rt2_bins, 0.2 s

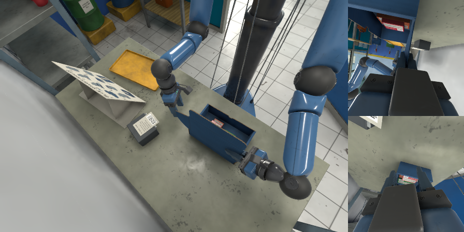R 523 -109 144, 11 29 -95, -93 -32 -20, 56. L 574 171 155, -13 -85 -50, 99 -14 -2, 9. Base. Camera 779 145 820, -29 -33 -90, -56 82 -13

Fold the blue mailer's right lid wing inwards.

0 150 113 137 154 150 78 104 128 128 128 128 128 128 254 128 128 128
